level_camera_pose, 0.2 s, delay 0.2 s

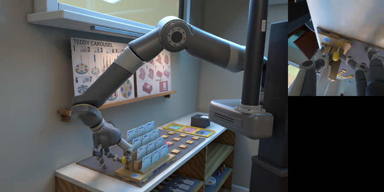R -73 395 940, 48 81 35, -84 30 46, 17, tips 0 -21 175, 30 94 176, 0 19 178, -30 95 176. Base. Camera 478, 0 14 99, 100 -3 0
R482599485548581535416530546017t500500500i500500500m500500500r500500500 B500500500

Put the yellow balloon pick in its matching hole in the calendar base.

R482599485548581535416530546026t500495500m500505500
